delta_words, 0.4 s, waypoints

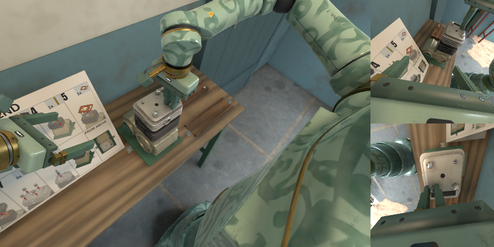R 26 447 360, -1 100 -1, -78 0 62, 12. L -202 434 240, 46 58 67, 83 -1 -56, 110. Base. Camera 1457, 12 83 55, 99 -15 0

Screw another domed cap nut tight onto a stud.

R right 1 cw 55 tipright 1 close 5 L right 1 tipaway 0 open 1 B500500500
